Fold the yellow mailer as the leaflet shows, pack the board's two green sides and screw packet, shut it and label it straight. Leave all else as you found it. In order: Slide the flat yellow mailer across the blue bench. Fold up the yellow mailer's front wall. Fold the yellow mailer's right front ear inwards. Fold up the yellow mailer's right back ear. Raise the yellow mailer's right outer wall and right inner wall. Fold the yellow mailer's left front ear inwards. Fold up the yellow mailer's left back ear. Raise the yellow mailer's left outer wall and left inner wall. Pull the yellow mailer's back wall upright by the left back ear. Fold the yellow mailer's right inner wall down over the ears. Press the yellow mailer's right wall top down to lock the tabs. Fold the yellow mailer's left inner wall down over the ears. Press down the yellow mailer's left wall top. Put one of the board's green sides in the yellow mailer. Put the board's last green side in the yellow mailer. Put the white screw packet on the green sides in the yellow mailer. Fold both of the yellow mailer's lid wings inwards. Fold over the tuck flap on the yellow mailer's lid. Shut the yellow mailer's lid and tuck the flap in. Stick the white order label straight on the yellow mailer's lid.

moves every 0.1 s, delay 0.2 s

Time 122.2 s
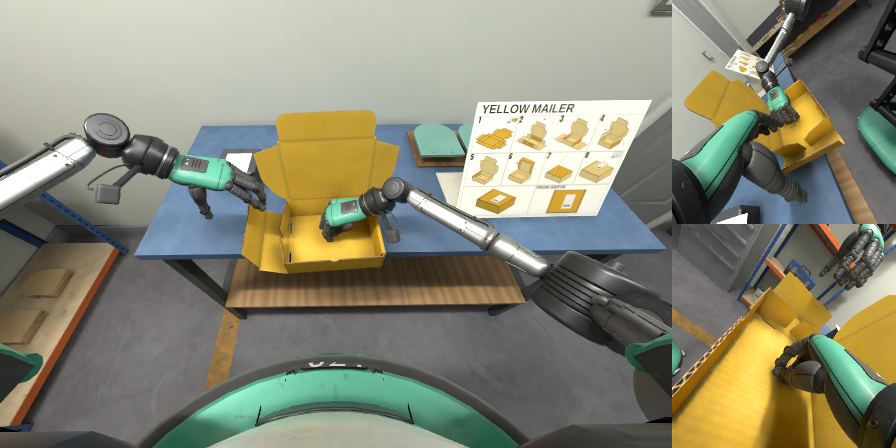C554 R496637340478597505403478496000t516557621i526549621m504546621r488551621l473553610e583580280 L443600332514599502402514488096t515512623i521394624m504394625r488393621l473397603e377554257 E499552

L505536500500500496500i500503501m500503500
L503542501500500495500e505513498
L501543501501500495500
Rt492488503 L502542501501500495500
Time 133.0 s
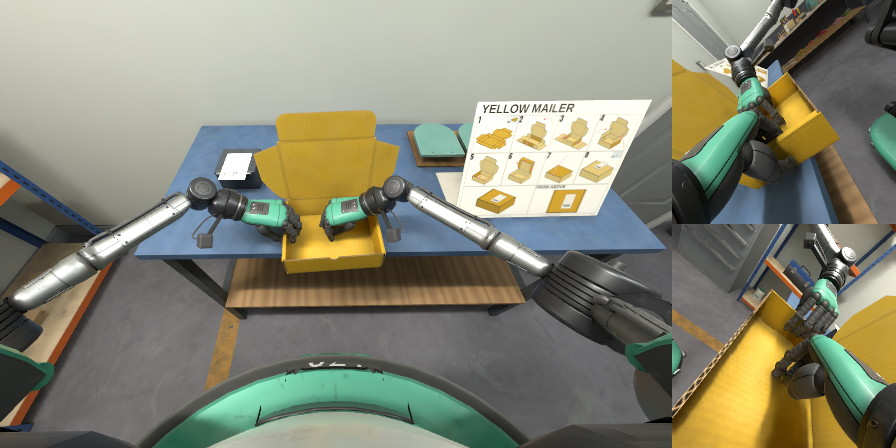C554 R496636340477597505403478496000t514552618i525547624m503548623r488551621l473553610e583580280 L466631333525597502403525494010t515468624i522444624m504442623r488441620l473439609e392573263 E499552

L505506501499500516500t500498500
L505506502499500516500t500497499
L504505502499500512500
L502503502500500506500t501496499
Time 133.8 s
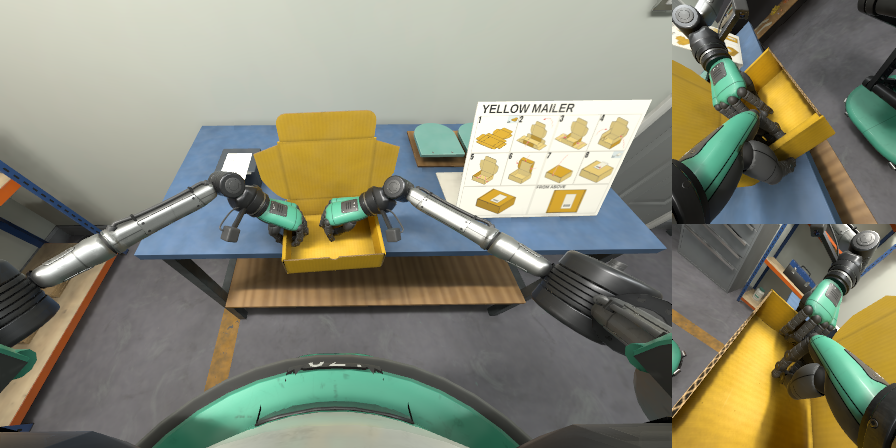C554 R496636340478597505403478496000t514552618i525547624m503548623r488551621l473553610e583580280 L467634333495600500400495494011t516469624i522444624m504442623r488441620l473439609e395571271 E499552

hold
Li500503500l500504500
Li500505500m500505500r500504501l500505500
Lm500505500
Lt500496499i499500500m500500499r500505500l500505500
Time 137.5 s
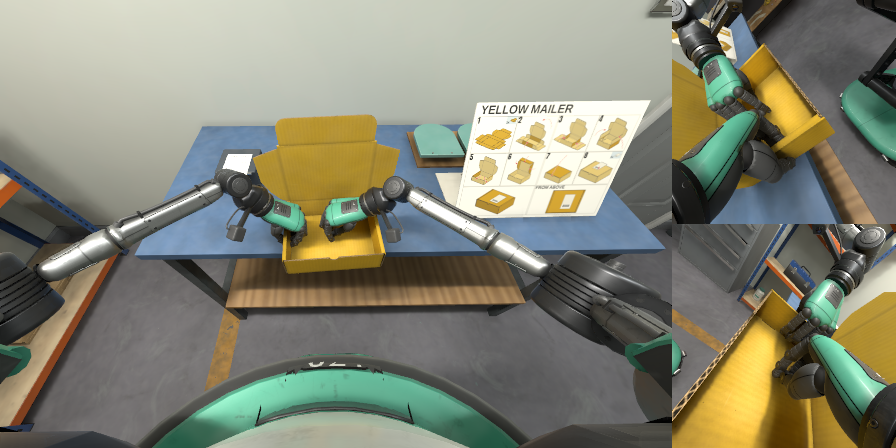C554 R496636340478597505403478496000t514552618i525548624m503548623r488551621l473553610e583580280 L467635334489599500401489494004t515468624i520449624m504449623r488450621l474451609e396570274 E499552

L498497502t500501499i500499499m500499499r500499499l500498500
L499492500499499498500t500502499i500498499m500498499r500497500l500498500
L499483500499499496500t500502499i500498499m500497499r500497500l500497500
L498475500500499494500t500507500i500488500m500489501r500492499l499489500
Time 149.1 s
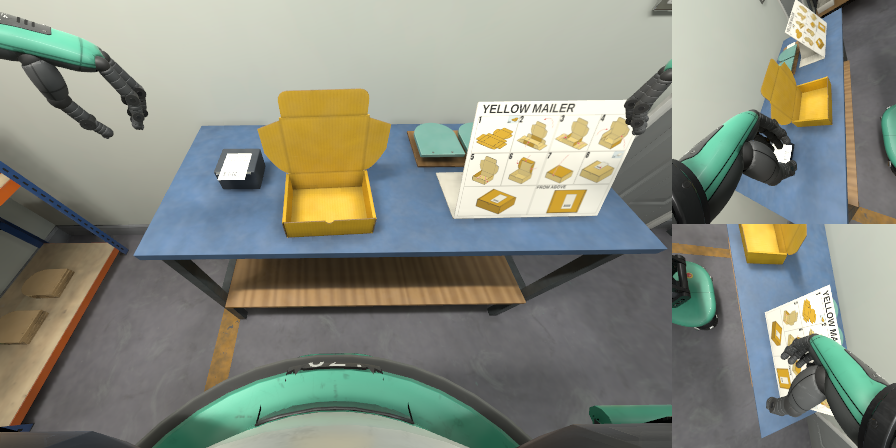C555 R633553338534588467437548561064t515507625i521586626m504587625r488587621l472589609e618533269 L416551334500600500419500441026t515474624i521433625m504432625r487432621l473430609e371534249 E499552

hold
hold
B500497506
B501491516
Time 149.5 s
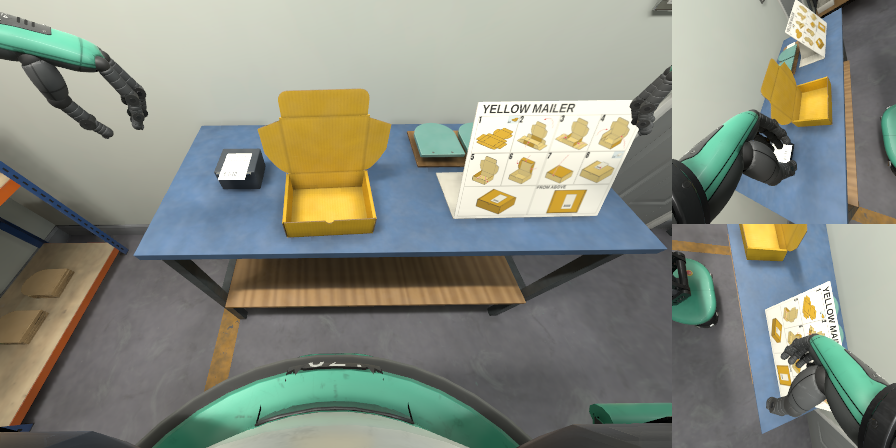C555 R634552338535588467437548561064t515507625i521586626m504587625r488587621l472589609e618533269 L416551334500600500419500441026t515474624i521433625m504432625r487432621l473430609e371534249 E499552

B502483529
B503476540
B504470550
B505465559
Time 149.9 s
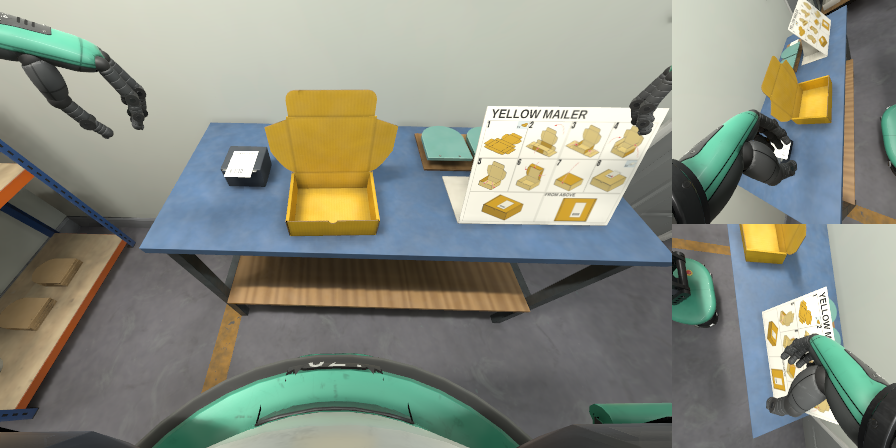C554 R634552338535588467437548561064t515507625i521586626m504587625r488587621l472589609e618533267 L416551334500600500419500441026t515474624i521433625m504432625r487432621l473430609e371534251 E499552

B506461567
R500500501 B506458574
B507455579
B508453582
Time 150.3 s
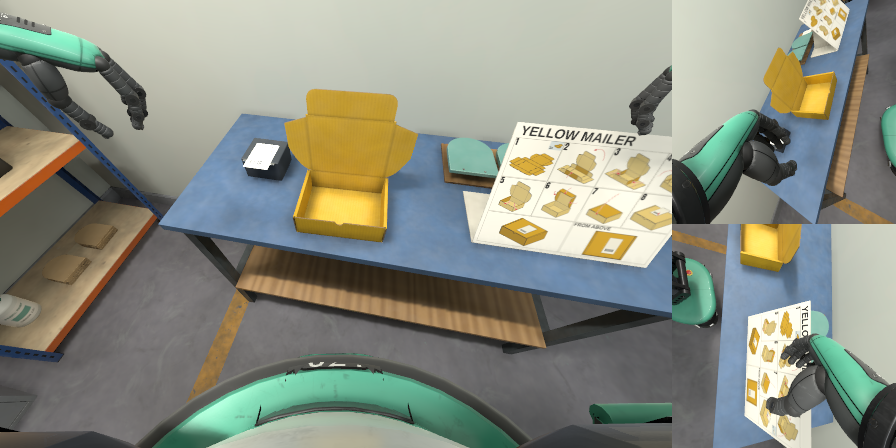C554 R634552338535588467437548561064t515507625i521586626m504587625r488587621l472589609e617533266 L416551334500600500419500441026t515474624i521433625m504432625r487432621l473430609e370534252 E499552

B508453583
B508453582
B507454579
B507457575
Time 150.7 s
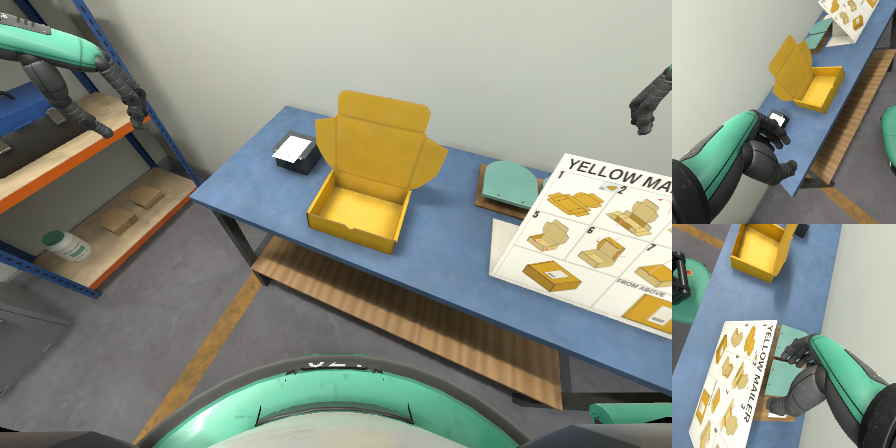C554 R634553338535588467437548561064t515507625i521586626m504587625r488587621l472589609e616533266 L415551334500600500419500441026t515474624i521433625m504432625r487432621l473430609e369534253 E499552

B506461568
B505465561
B504470552
B503476542
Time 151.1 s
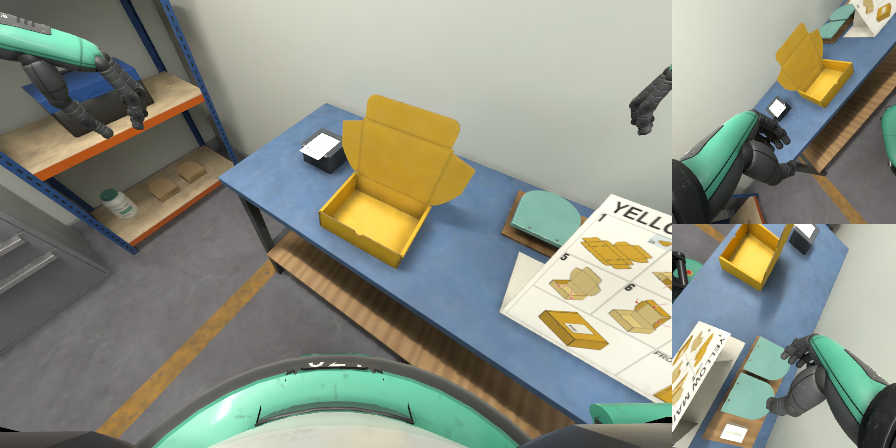C555 R634553338535588467437548561064t515507625i521586626m504587625r488587621l472589609e616533267 L415551334500600500419500441026t515474624i521433625m504432625r487432621l473430609e369534252 E499552

B502483530
B501490518
hold
hold
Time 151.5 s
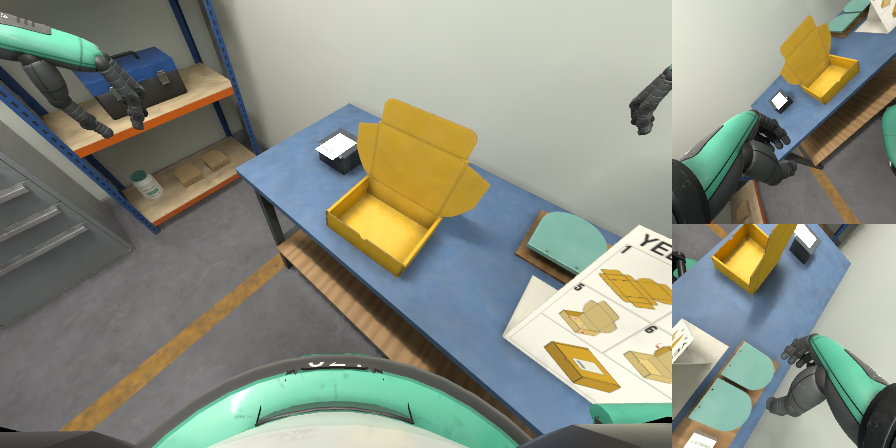C555 R634553338535588467437548561064t515507625i521586626m504587625r488587621l472589609e617533268 L415551334500600500419500441026t515474624i521433625m504432625r487432621l473430609e370534250 E499552

hold
hold
hold
hold
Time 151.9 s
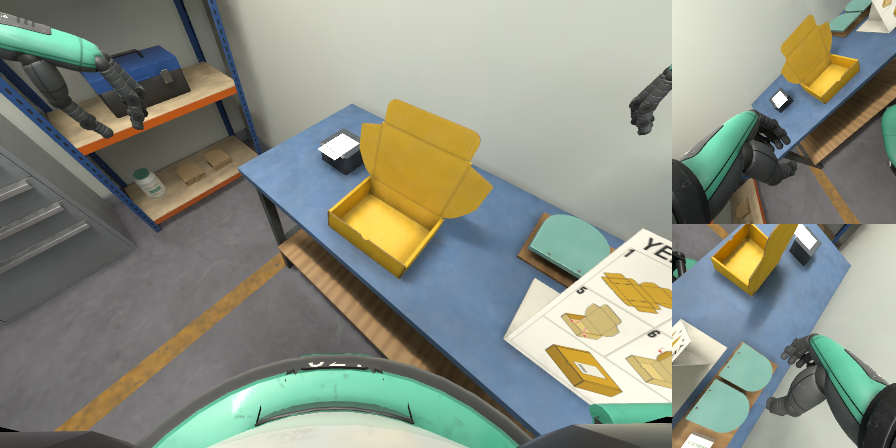C555 R634552338535588467437548561064t515507625i521586626m504587625r488587621l472589609e618533269 L416551334500600500419500441026t515474624i521433625m504432625r487432621l473430609e371534249 E499552

E490498
E466492
E433484
E399475
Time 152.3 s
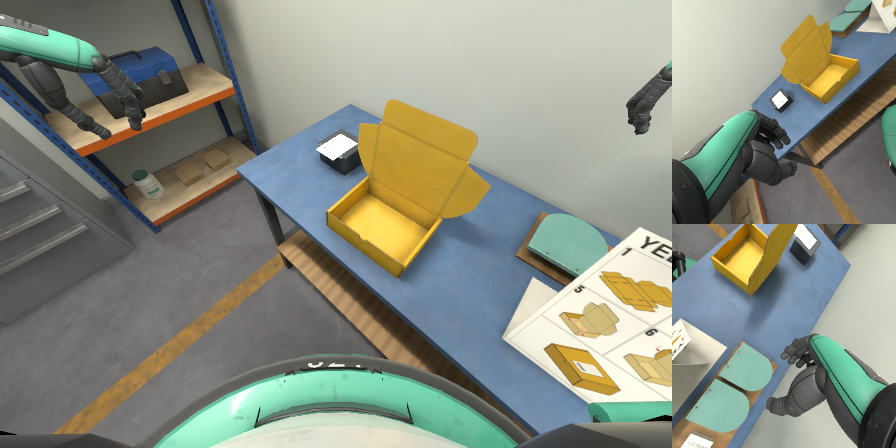C554 R633553339535588467436548560064t515507625i521586626m504587625r488587621l472589609e617533270 L415551333500600500419500441026t515474624i521433625m504432625r487432621l473430609e371534248 E499552

E371468
E354463
E350462
E360465
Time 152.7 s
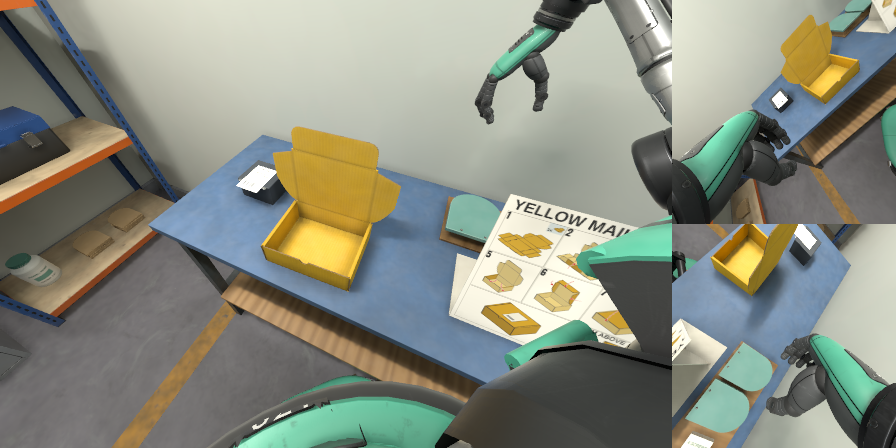C548 R579554383545588484417548529064t515507625i521586626m504587625r488587621l472589609e592535314 L381553290500600500450500413026t515474624i521433625m504432625r487432621l473430609e376536194 E475546

E383471
E416479
hold
hold
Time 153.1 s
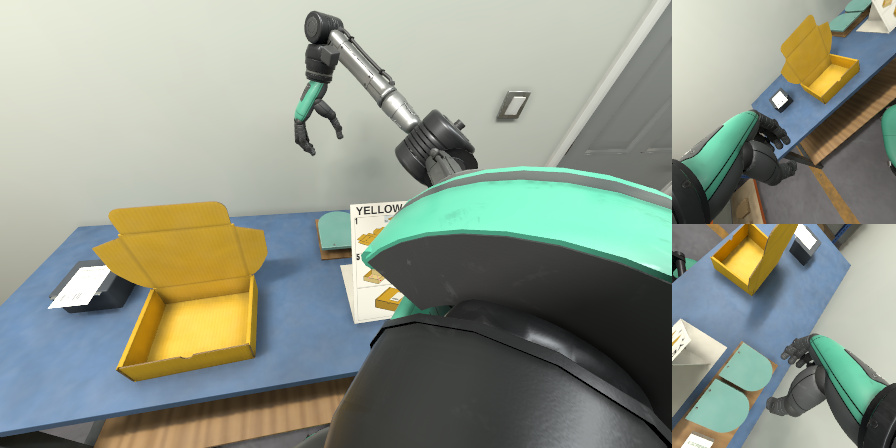C539 R485558401547588511415548480064t515507625i521586626m504587625r488587621l472589609e533538350 L368556216500600500505500400026t515474624i521433625m504432625r487432621l473430609e415539132 E442538

hold
hold
hold
hold
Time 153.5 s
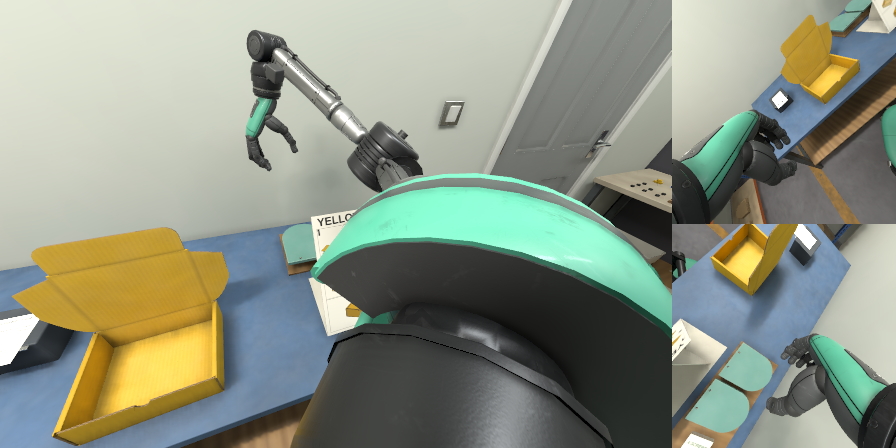C537 R465558398545588516417548471064t515507625i521586626m504587625r488587621l472589609e519539353 L371557201500600500516500401026t515474624i521433625m504432625r487432621l473430609e427540123 E436536

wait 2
Re505493500
Re507490500
Re507489500
Re506489500
Re507487500
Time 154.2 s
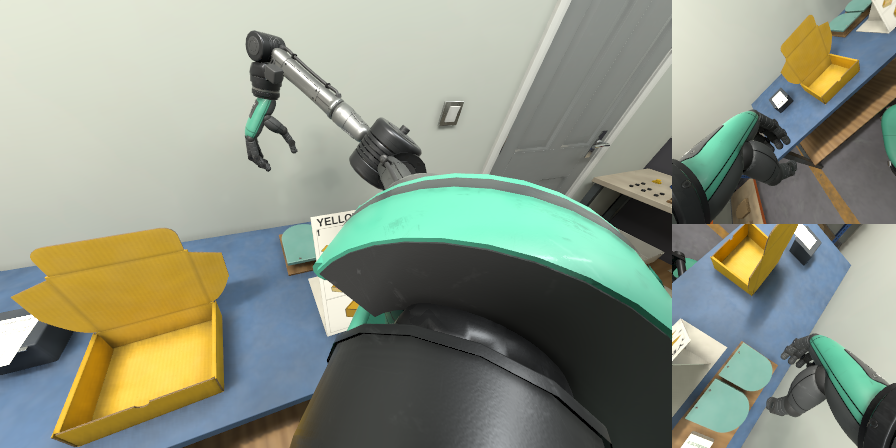C537 R465558398545588516417548471064t515507625i521586626m504587625r488587621l472589609e521536353 L371557201500600500516500401026t515474624i521433625m504432625r487432621l473430609e427540123 E436536

Re506488500
Re505490500
Re504490499 Le500499500
Re503490499 Le500501500
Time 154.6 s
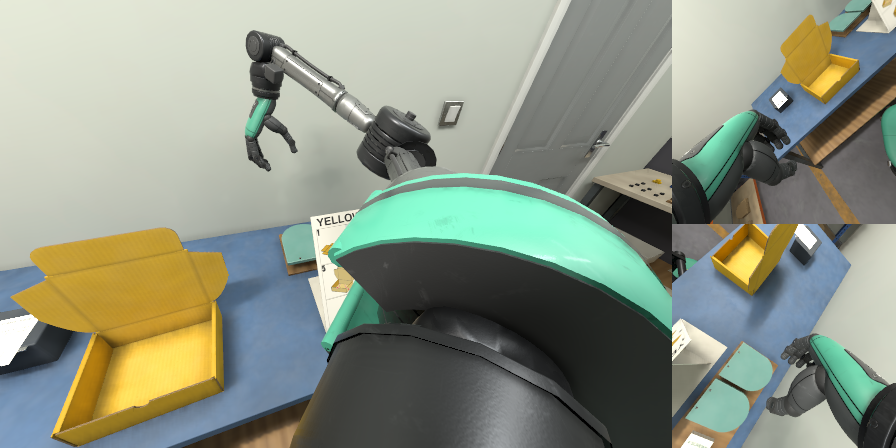C537 R465558398545588516417548471064t515507625i521586626m504587625r488587621l472589609e523532353 L371557201500600500516500401026t515474624i521433625m504432625r487432621l473430609e427540123 E436536

Re503490498
Re502491499
hold
hold
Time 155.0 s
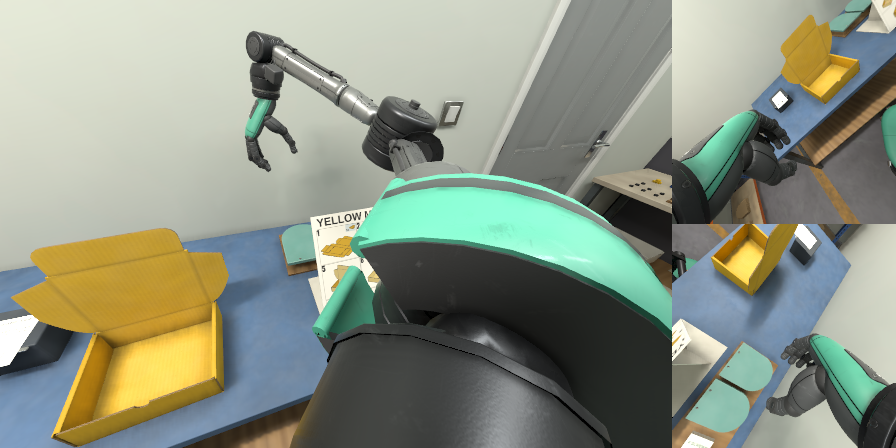C537 R465559398545588516417548471064t515507625i521586626m504587625r488587621l472589609e524528352 L371557201500600500516500401026t515474624i521433625m504432625r487432621l473430609e427540123 E436536

hold
R500515500
R501532500
R502546501
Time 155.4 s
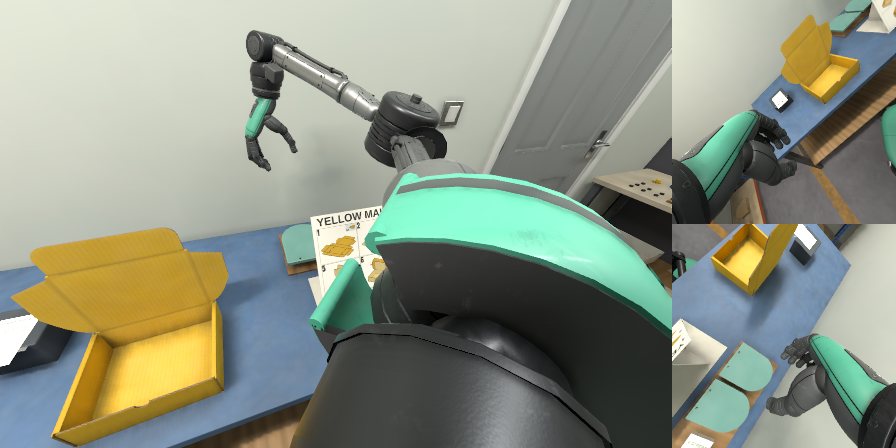C537 R465558398545588516417548471064t515507625i521586626m504587625r488587621l472589609e525526352 L371557201500600500516500401026t515474624i521433625m504432625r487432621l473430609e427540123 E436536

R502550501
R502552501e508509501
R502552501e504507501
R501552501
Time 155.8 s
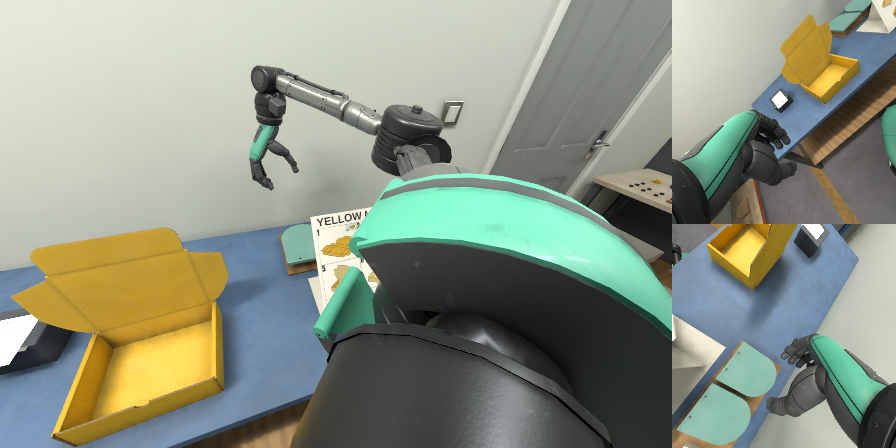C537 R465575399545588516417548471064t515507625i521586626m504587625r488587621l472589609e528531352 L371557201500600500516500401026t515474624i521433625m504432625r487432621l473430609e427540123 E436536

R501553500500500500500
R501553500
R501551501
R502546501
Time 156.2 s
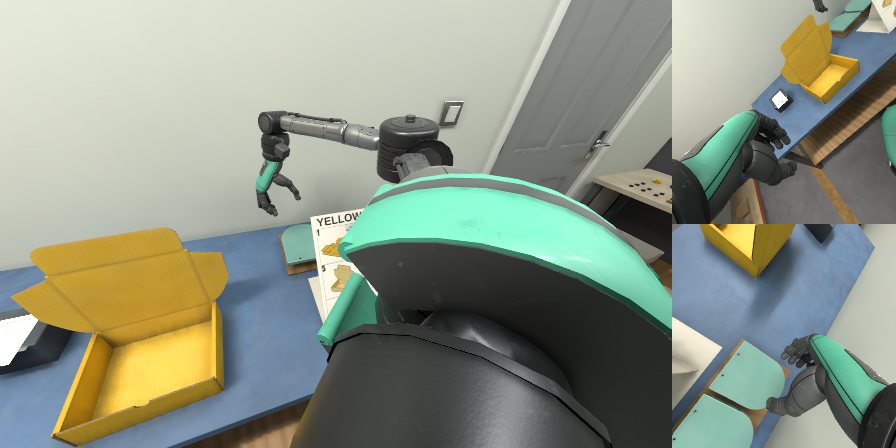C537 R466597399546587516418549471064t515507625i521587626m504587625r488587621l472589609e529535353 L371557201500600500516500401026t515474624i521433625m504432625r487432621l473430609e427540123 E436536

R502537500
R501522500
hold
hold
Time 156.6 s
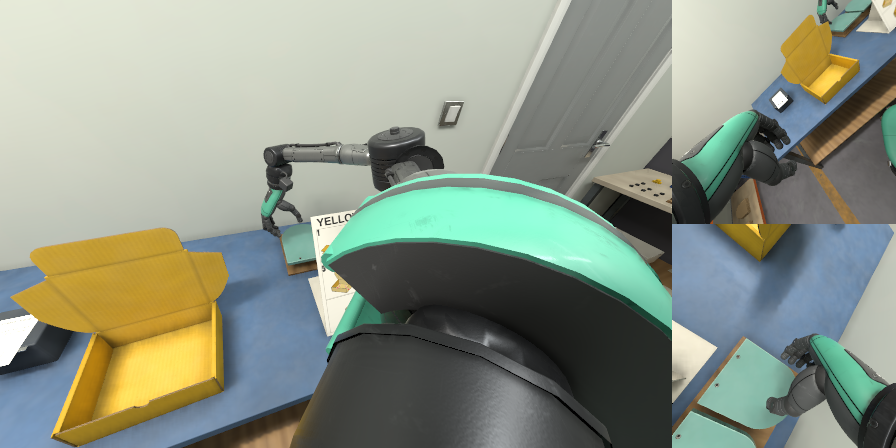C537 R466616399546587516418549471064t515507625i521586626m504587625r488587621l472589609e526539353 L371557201500600500516500401026t515474624i521433625m504432625r487432621l473430609e427540123 E436536

hold
hold
hold
R499499500
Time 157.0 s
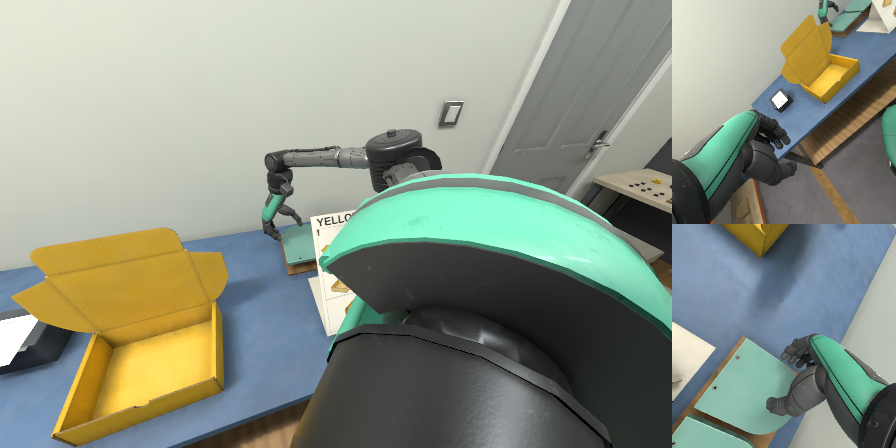C537 R466618399546587516418549471064t515507625i521586626m504587625r488587621l472589609e526540353 L371557201500600500516500401026t515474624i521433625m504432625r487432621l473430609e427540123 E436536

hold
hold
hold
R501513500499500501500
R502525501499500502500
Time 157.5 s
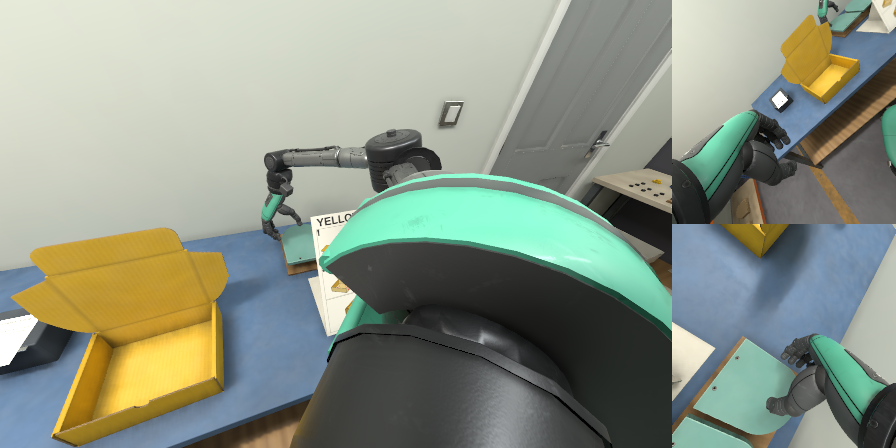C537 R466617399546587516418548471064t515507625i521586626m504587625r488587621l472589609e525540353 L371557201500600500516500401026t515474624i521433625m504432625r487432621l473430609e427540123 E436536

R502530501499500502500
R501525500499500502500
R501520500e493505500
R501516500e495502499
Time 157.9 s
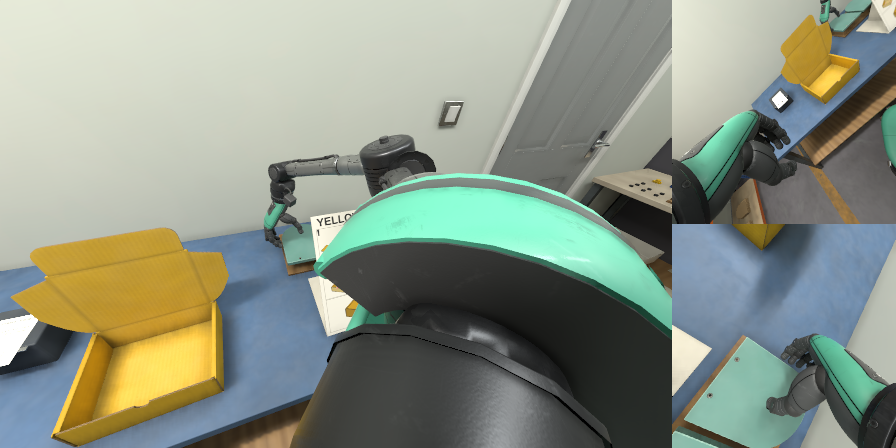C537 R466627400544589515416546470064t515507625i521587626m504587625r488587621l472589609e524542352 L371557201500600500516500401026t515474624i521433625m504432625r487432621l473430609e427540123 E436536

R502512500
R504508501501500498500
R505504502503500493500
R505501501504500488500
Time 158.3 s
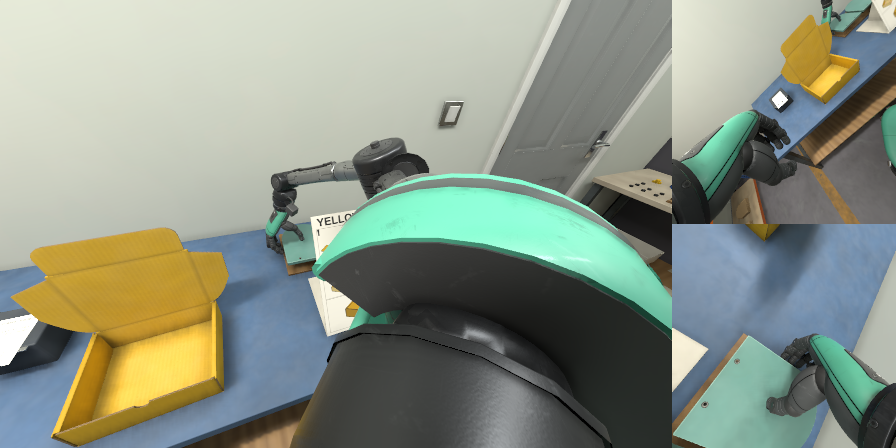C537 R467633400543589515416546470064t515507625i521586626m504587625r488587621l472589609e521544352 L371557201500600500516500401026t515474624i521433625m504432625r487432621l473430609e427540123 E436536

R502498501505500485500
R500497500506500484500
R498497499507500483500
R498497499506500484500
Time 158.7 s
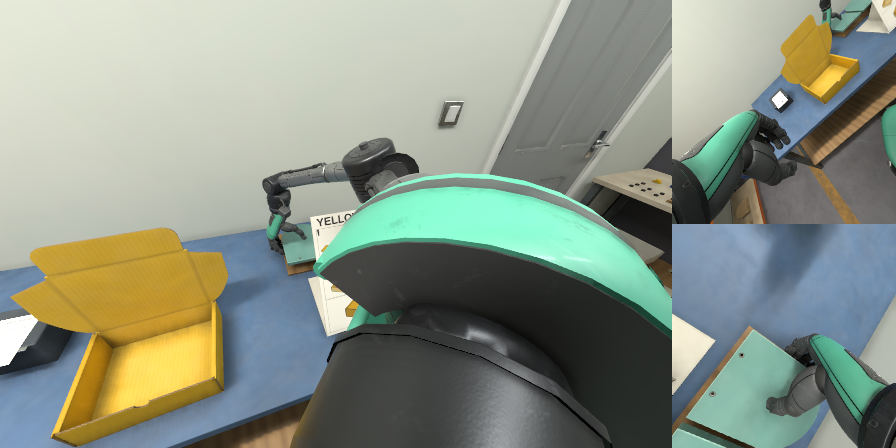C537 R469633401558579520425561474064t515507625i521586626m504587625r488587621l472589609e517545352 L371557201500600500516500401026t515474624i521433625m504432625r487432621l473430609e427540123 E436536

R498497500504500490500
hold
R501500500500500499500
hold
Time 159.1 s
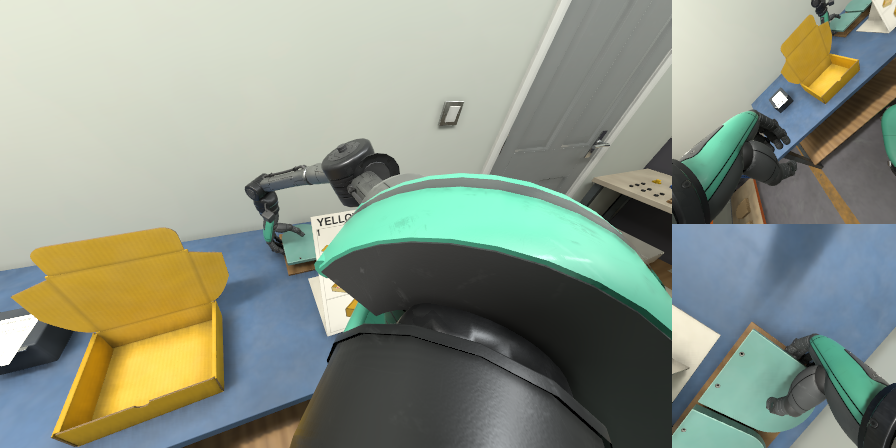C537 R469632401571566525438575479064t515507625i521587626m504587625r488587621l472589609e508545351 L371557201500600500516500401026t515474624i521433625m504432625r487432621l473430609e427540123 E436536

hold
R499500500501500499500t500502500i500498500m500497500r500497500l500496500
R497501499501500497500t500504500i500496500m500495500r500495500l500494500
R497502499501500497500i500496500r500495500
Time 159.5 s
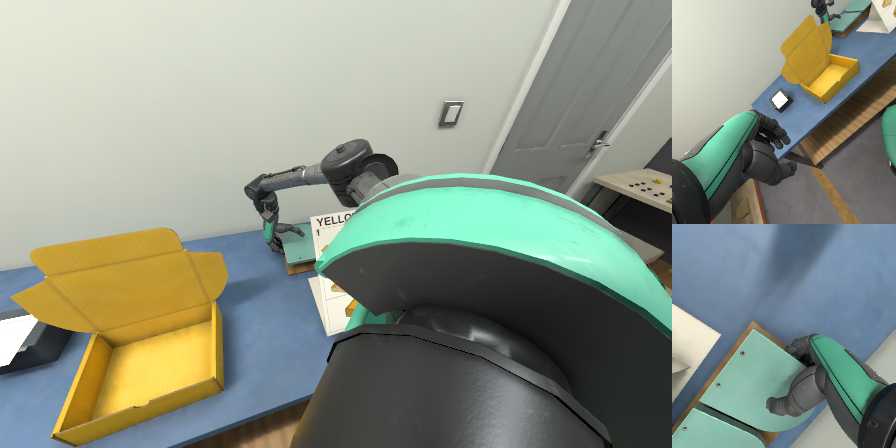C537 R469632400571566525438575478064t515508625i521586626m504587625r488587621l472589609e507545351 L371557201500600500516500401026t515474624i521433625m504432625r487432621l473430609e427540123 E436536

R497502499501499497500t500504500i500495500m500495500r500495500l500500501
R498502499501500497500t500504500i500495500m500495500r500495500l500502500
R497502498501500496500t500504500i500495500m500495500r500495500
R497502499501500496500t500504500i500495500m500495500r500495500l500501500
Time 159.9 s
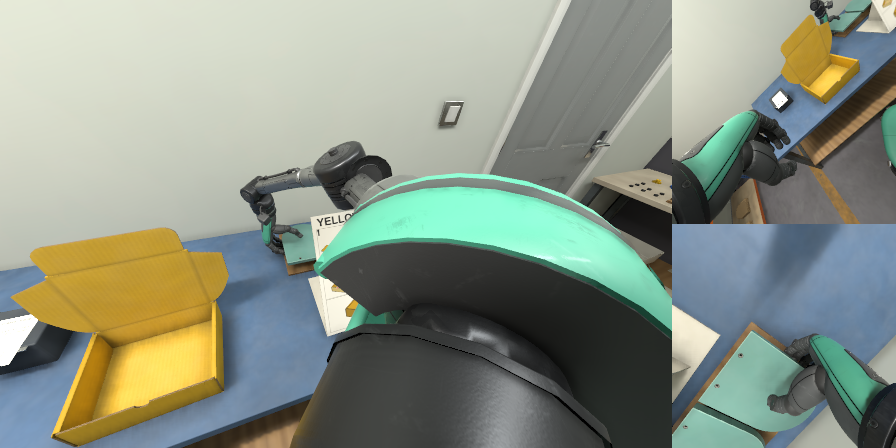C537 R468632400574562526441578479056t515511625i521582626m504582625r488582621l472584609e505546350 L371557201500600500516500401026t515474624i521433625m504432625r487432621l473430609e427540123 E436536

R497501499502500497500t500504500i500495500m500495500r500495500l500502500
R498501499501500498500t500504500i500495500m500495500r500495500
Rt500504500i500494500m500495500r500495500
Rt500504500i500494500m500495500r500496500
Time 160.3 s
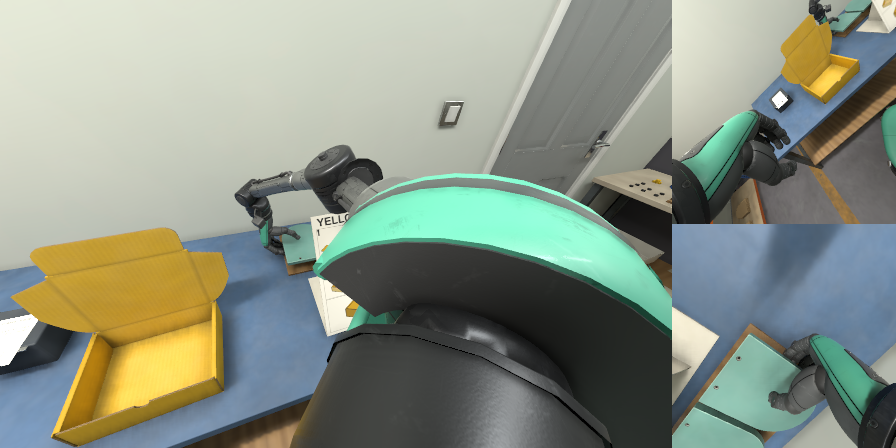C537 R467633400577558527445581481045t515516625i521576626m504575625r488576621l472587609e501548349 L371557201500600500516500401026t515474624i521433625m504432625r487432621l473430609e427540123 E436536

Rt500505500i500494500m500495500r500496500
Rt500505500i500494500m500495500r500496500
Rt500505500i500494500m500495500r500496500
Rt500505500i500500499m500495500r500496500
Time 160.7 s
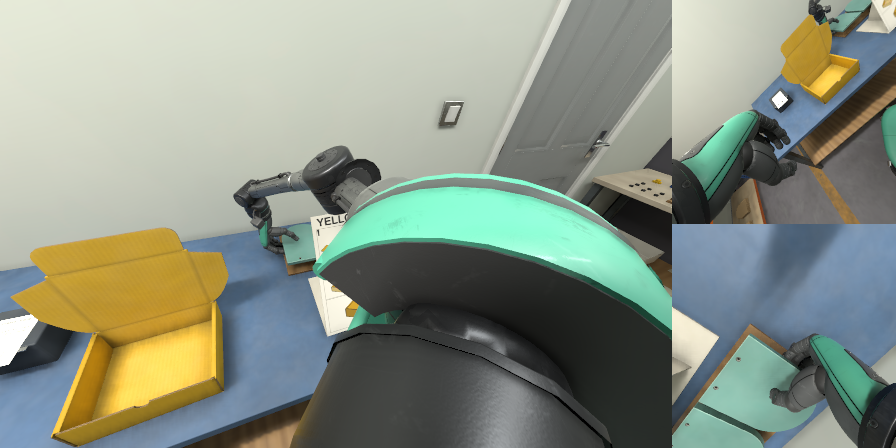C537 R467633400577557527446582481032t515521625i521569626m504568625r488570621l473587609e500548349 L371557201500600500516500401026t515474624i521433625m504432625r487432621l473430609e427540123 E436536

Rt500505500i500501500m500495500r500496500
Rt500505500i500502500m500495500r500496500
Rt500505500m500497500r500501500
Rt500505500m500500499r500501500
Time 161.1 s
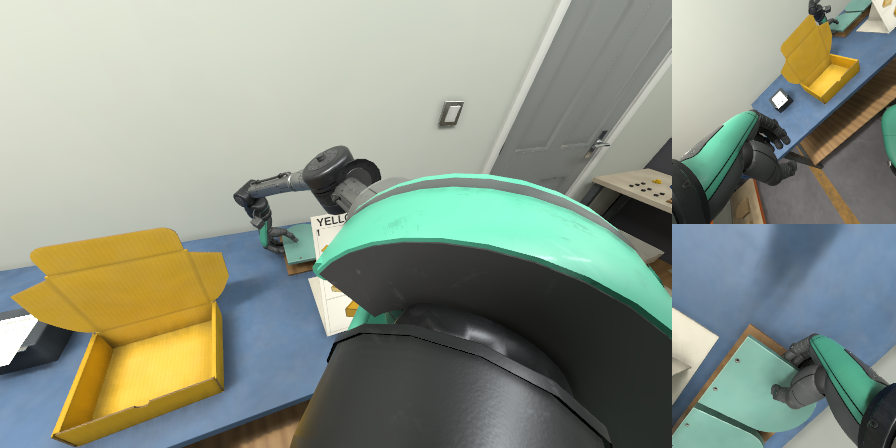C537 R467633400577557527446582481024t515526625i521567625m504563626r488566621l473587609e500548349 L371557201500600500516500401026t515474624i521433625m504432625r487432621l473430609e427540123 E436536

Rt500505500r500502500
Rt500505500
R500499500t500505500
Rt500501499i500498500
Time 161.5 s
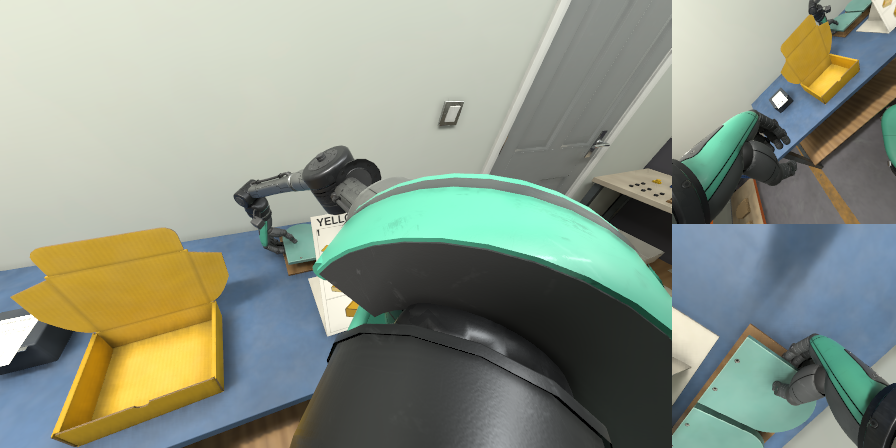C537 R467633400577557527446582481018t515533625i521567626m504563625r488566621l473587609e500548349 L371557201500600500516500401026t515474624i521433625m504432625r487432621l473430609e427540123 E436536

Rt500508497i500494499m500497499r500499500
R500498500t501515494i499490497m501494498r500498499
R502491500t502520492i499489496m501493497r500497499l500499500
R503483501i499491497
R504477502i500493498m500493497
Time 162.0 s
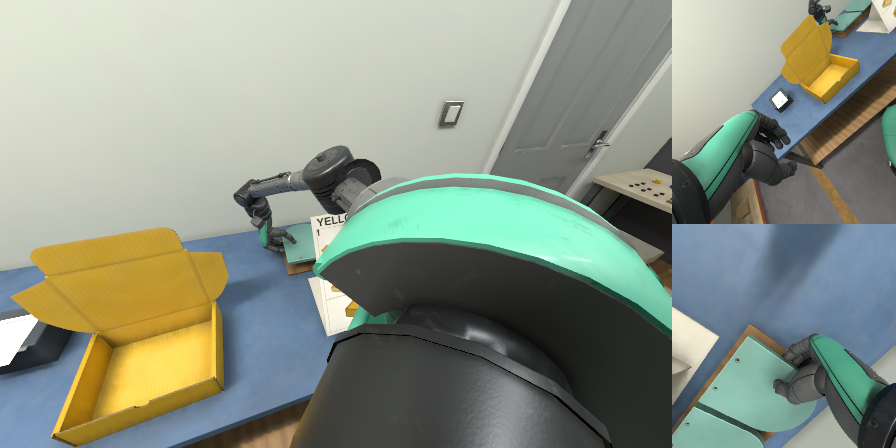C537 R467633400577557527446582481013t515536624i521564625m504563625r488566621l473587609e500548349 L371557201500600500516500401026t515474624i521433625m504432625r487432621l473430609e427540123 E436536

R505473502t502515494e513483505
R506468502r500498500
R506463502t501513495r500499500
R504456501500500500500
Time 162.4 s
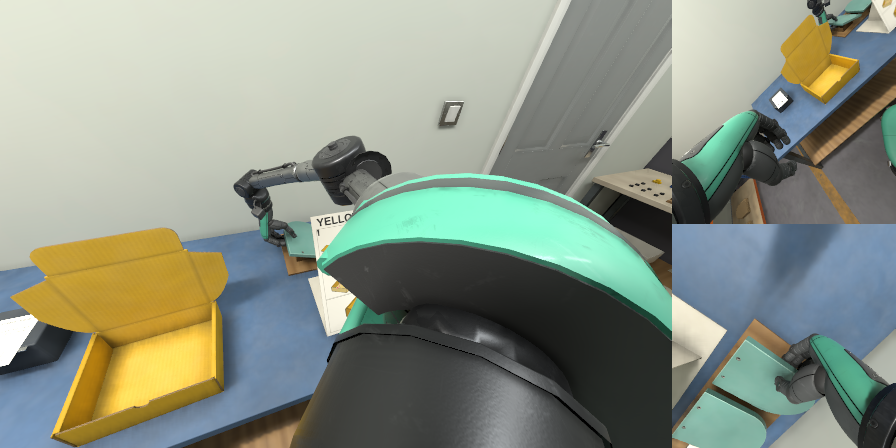C537 R468626400577557527446582481008t516540622i521563624m504562625r488564621l473586609e505543351 L371557201500600500516500401026t515474624i521433625m504432625r487432621l473430609e427540123 E436536

R500450500500499500500
R495447496500495499500
R490446491501491499500e507480501
R485445487501487499500
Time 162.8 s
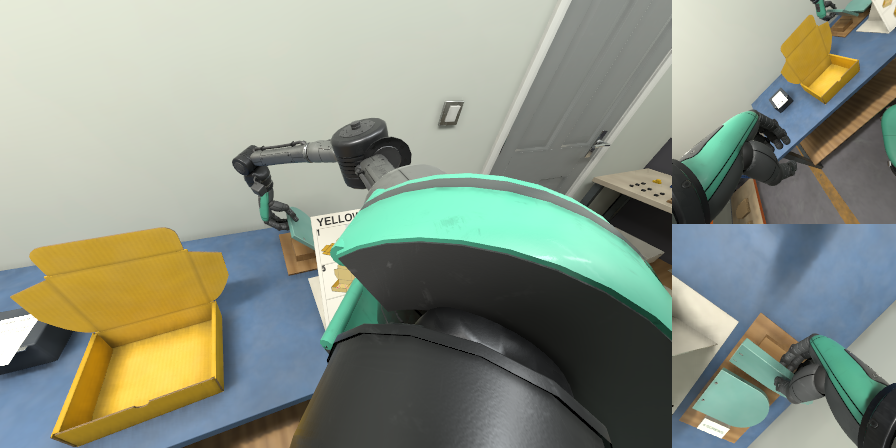C537 R470610401577558527445581480008t516539623i521562624m504562624r488563621l473586609e512536352 L371557201500600500516500401026t515474624i521433625m504432625r487432621l473430609e427540123 E436536

R482445486500485499500
R482447484500484499500
R482447483500484499500
R484448479500483499500
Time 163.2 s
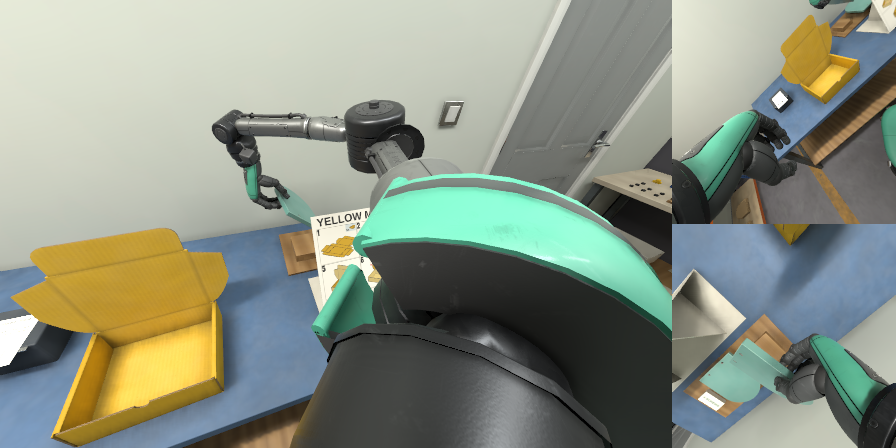C537 R464585397571558540450582472008t516539623i521562624m504561624r488563621l473586609e515528352 L371557201500600500516500401026t515474624i521433625m504432625r487432621l473430609e427540123 E436536

R485450473500483499500e500483497
R489454466501484500500e504482497
R492458460501485500500
R495464455500485499500
